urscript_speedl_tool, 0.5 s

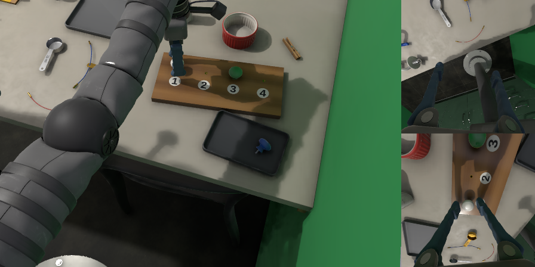R -53 662 553, 0 100 0, 12 0 -99, 43. L -405 512 405, 0 100 0, 64 0 -77, 124. Camera 710, 0 88 48, 100 0 0

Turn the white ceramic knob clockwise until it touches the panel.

speedl(in_tool([0.000, 0.000, 0.000, 0.00, 0.00, -0.01]), a=5) # right
rq_move(204) # right
speedl(in_tool([0.000, 0.000, 0.000, 0.00, 0.00, 0.00]), a=5) # left
rq_move(0) # left
